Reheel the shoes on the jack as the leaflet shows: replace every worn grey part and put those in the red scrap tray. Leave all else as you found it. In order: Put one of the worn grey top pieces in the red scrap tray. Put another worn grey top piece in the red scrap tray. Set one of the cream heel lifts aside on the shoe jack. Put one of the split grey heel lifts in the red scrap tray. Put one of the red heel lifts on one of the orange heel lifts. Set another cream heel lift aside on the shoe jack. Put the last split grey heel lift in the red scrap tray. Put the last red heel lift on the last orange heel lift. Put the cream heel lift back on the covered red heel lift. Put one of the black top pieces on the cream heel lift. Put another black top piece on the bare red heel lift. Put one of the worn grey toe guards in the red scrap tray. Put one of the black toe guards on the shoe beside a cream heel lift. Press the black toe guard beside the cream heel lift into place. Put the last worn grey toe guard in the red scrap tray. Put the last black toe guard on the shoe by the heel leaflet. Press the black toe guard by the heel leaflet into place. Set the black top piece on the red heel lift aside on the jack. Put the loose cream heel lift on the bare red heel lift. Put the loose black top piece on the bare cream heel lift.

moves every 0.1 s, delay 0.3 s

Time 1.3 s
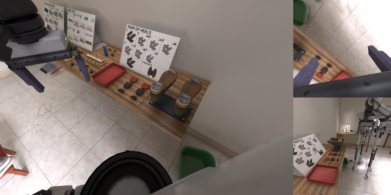C550 R443556312501600501406501465110e411540238

hold
R500497500
R500490500e500491500
R500482500e500482500
R500477500e500477500
R500477500e500478500
R500480500e500480500
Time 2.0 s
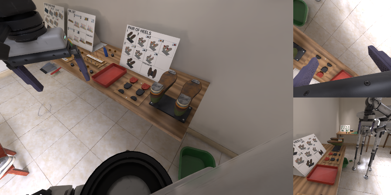C550 R443555312501600501406501465110e411541239

R500487500e499485499
hold
hold
hold
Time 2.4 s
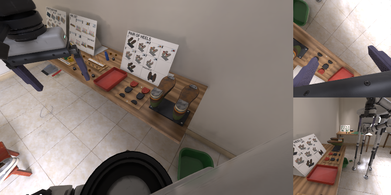C550 R443555312501600501406501466110e411541239

hold
hold
hold
B501502497
B502506494
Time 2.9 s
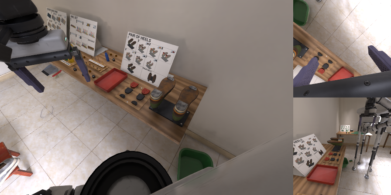C550 R443556312501600501406501465110e411541238

B504510490
B505513487
B507516483
B508519480
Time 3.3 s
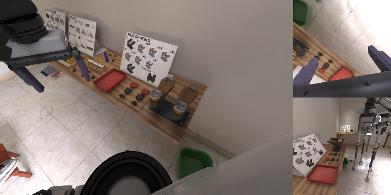C550 R443555312500600501406501465110e411540238

B510521477
B511524474
B512527471
B513530468
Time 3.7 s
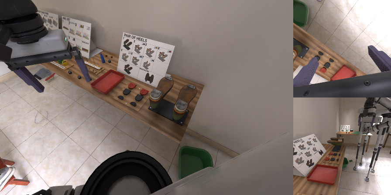C550 R443555312501600501406501465110e412540238

B514533465
B515535462
B516536460
B517538459
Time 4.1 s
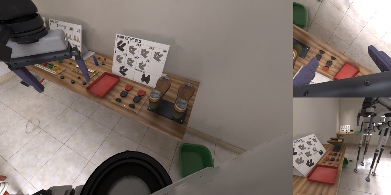C549 R443555312501600501406501465110e411541239

B518540458
B519541456
B519542454
B519543453
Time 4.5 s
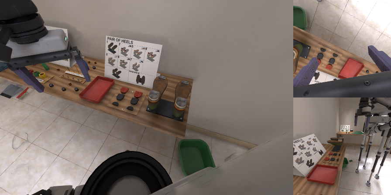C550 R443555312500600501406501465110e413540237

B520544453
B520544452
B520544452
B520544452
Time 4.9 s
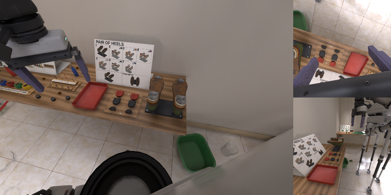C550 R443555312500600501406501466110e411540238

B520544453
B520544453
B519543454
B519541455
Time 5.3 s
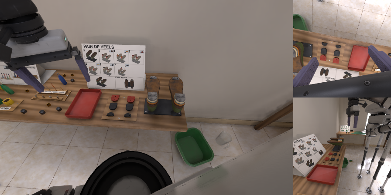C549 R443555312500600501406501465110e411540239

B518540457
B517538459
B516536461
B516535463
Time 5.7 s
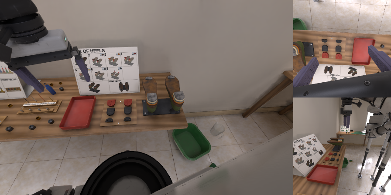C549 R443555312501600501406501465110e413540237

B515533465
B513530467
B512527470
B511525473
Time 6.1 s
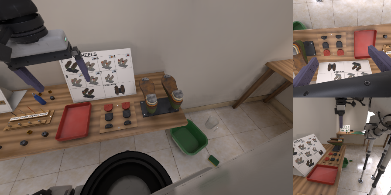C549 R443555312501600501406501465110e411540239

B509522477
B508519480
B507516483
B505513486
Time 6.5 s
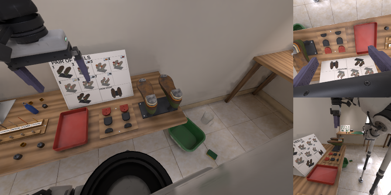C550 R443556312501600501406501465110e412540237

B504509490
B502506493
hold
hold
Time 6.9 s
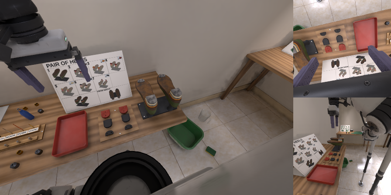C550 R443556312501600501406501465110e412540238

hold
hold
hold
R508499504500500500460e505489500
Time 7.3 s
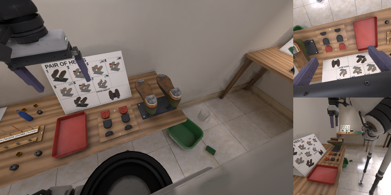C549 R443555312501600501406501465110e411541239

R518498508500500500460e507483505
R529503513500500500460e506485514
R536510517500500500460e505487521
R540516520500500500472e505488526
R542519520e506487528
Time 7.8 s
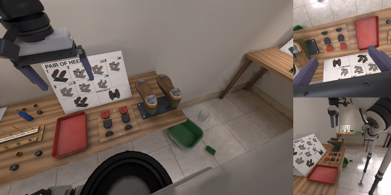C549 R447555313501600501406501465106e413537239

R543521520e505493534
R542522520e501505544
R541524520e501511548
R541525519e504513550
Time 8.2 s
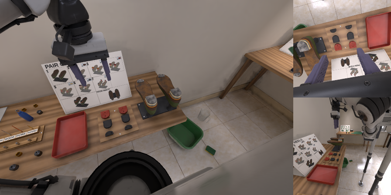C550 R464561321500600500406500465064e415531250

R541526518e507513549
R539528518e511510546
R537530518e512516547
R535532517e513517543
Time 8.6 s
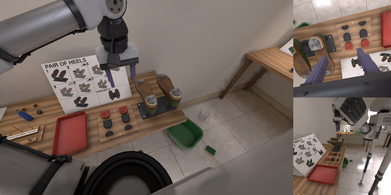C550 R482571330500600500406500465064e417534270

R530534514e513514534
R523533511e511509524
R514528506
R507520503
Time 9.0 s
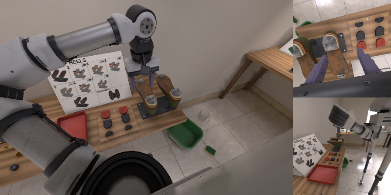C550 R498585337500600500406500465064e422540290

R503511501
hold
R500500500500499500500
hold
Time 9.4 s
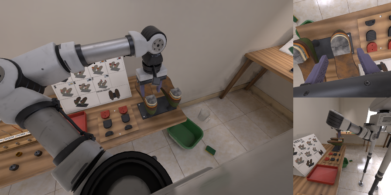C550 R506597340500600500406500465064e425543298

hold
R501508498500501500500
R503517495
R503519496
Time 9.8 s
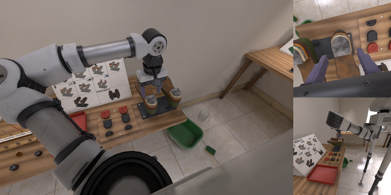C550 R506598340500600500407500464064e425544298

R501516499
R500509500
hold
R500500500
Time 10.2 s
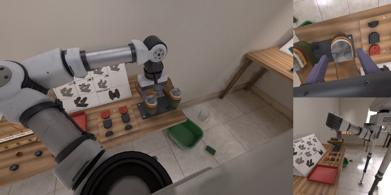C550 R507603339500600500406500465064e425546299

hold
R500500500500500500470
hold
hold
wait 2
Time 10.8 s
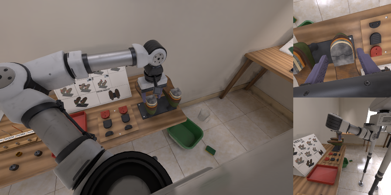C550 R507606339500600500406500465064e425547299

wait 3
R500497500
R500494500
R500486500
R497482499
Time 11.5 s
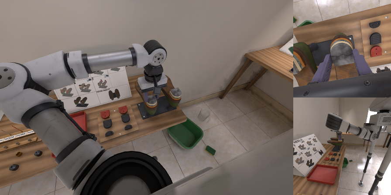C550 R507606339500600500406500465045e425547299

R485483497
R470486493
R458493489
R452502488
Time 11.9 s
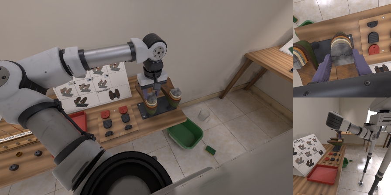C550 R506600339500600500406500465045e425545298

R449508488
R449510488
R449511488
R450513487e486516454
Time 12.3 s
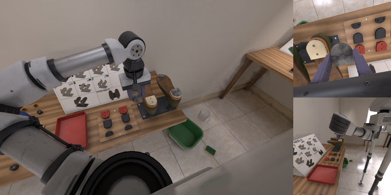C550 R487598335501600500406501465045e415548284

R450514488
R451515488
R451517488
R451518488
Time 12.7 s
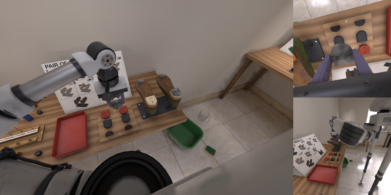C550 R465603329501600500406501465045e407557263

R452518489
R452519489
R452521489
R453523489
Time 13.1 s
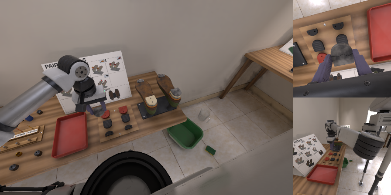C550 R443611324501600500406501465045e404565245

R454524489
R455526489
R458529490
R462533491500500500500
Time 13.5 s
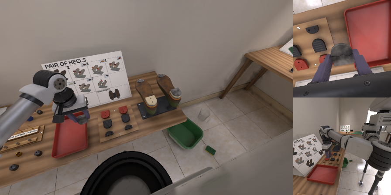C550 R422620320500600500406501465045e405572232

R470535493
R480535496
R491531498
R498527499
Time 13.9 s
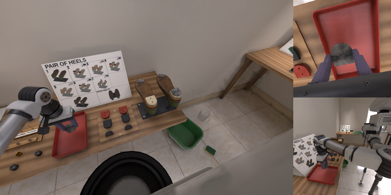C550 R405634316501600500406501465045e406579225

R500519500
R500512500
R500506501
hold
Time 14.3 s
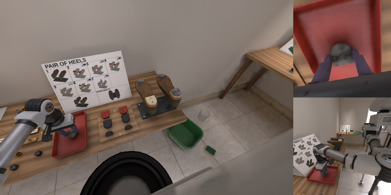C550 R401647315500600500406500465045e407585224

hold
hold
R500499500500500500519
hold
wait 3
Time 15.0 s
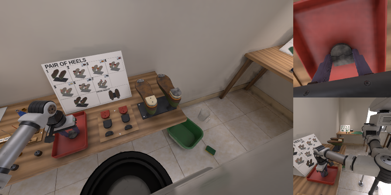C550 R401649315500600500406500465045e407587224

hold
hold
hold
R500490500
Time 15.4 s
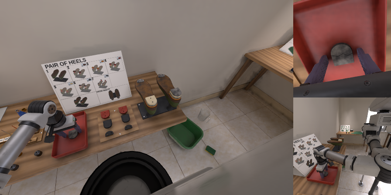C550 R401649315500600500406500465064e407587224

R501478500
R508468502e498486503
R516463504e498486504
R528462508
R537464510
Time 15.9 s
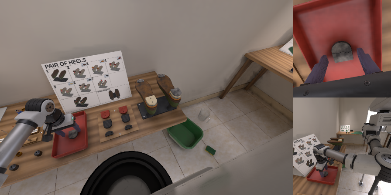C550 R401644315500600500406500465064e407584224

R543469512
R546472513
R547474513
R548476513
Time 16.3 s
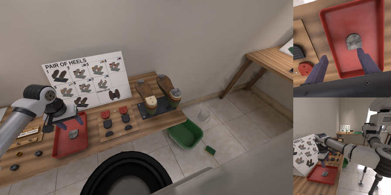C549 R412629318500600500406500465064e406578227

R549478513
R550479514
R550480514
R550481514500500500500
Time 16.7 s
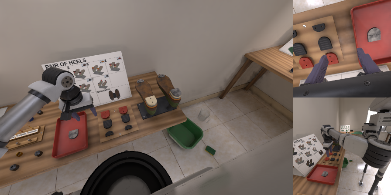C549 R433617323500600500406500465064e404571238

R550483514
R551484515
R552484515
R552485514
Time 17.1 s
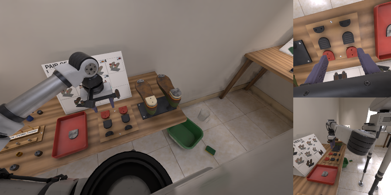C550 R455608329500600500406500465064e405563255

R552486514
R552487515
R552488515
R552489515
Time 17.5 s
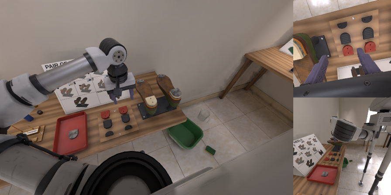C550 R475602334500600500406500465064e410554276

R552490515
R553492515
R554494514
R553497514e541504540
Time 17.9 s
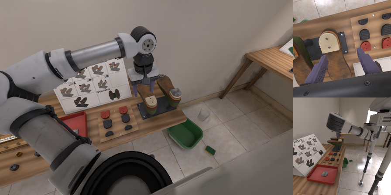C550 R500596341500600500406500465064e423547296

R550501514e540509537
R545507513e537506529
R532511509
R518514505501500500500
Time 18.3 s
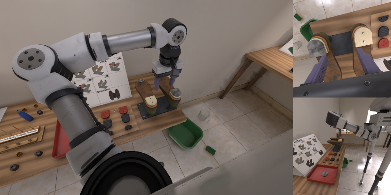C549 R524593347500600499406500465064e440544314

R507510502
hold
hold
hold
